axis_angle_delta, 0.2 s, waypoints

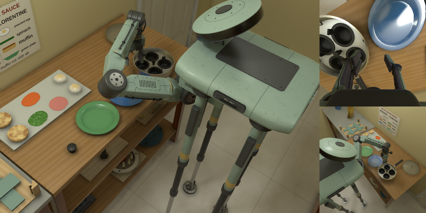R 563 -42 118, 1 -1 -100, 41 91 0, 62. Base. Camera -202 970 1226, 33 -57 -75, -81 -58 9

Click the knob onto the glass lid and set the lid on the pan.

position: -1.1 5.7 -0.1; rotation: 0.02 0.08 1.00 8.0
base: 0.0 0.0 0.0
